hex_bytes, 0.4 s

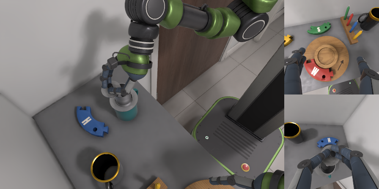R -110 484 312, -65 75 -13, -53 -32 79, 5, tips 0 -12 145, 12 7 145, -12 14 147. L 181 533 0, -51 83 -24, -37 4 93, 126, tips 0 75 145, 12 -74 147, -12 -74 147. Camera 690, -3 86 50, 100 4 0

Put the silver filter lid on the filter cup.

7687E277E7D58177E9FFF8007F280F800800800800800800800800800800800800000800800800800800800800800800
